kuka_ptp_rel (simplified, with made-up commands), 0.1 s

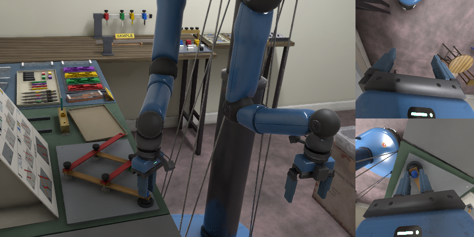R joints -51 25 64 0 -89 120, 400 178 858, 0 0 -100, 93 36 0, 25. L joints 90 -10 123 0 -113 -20, 80 498 938, 0 0 -100, -94 34 0, 94. Torso joints 771. Base. Camera 925 1015 1604, -53 -72 -45, -82 56 7

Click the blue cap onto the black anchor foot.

R: PTP_REL {A1 -0.01, A2 0.02, A3 0.79, A4 0.00, A5 -0.81, A6 0.01}
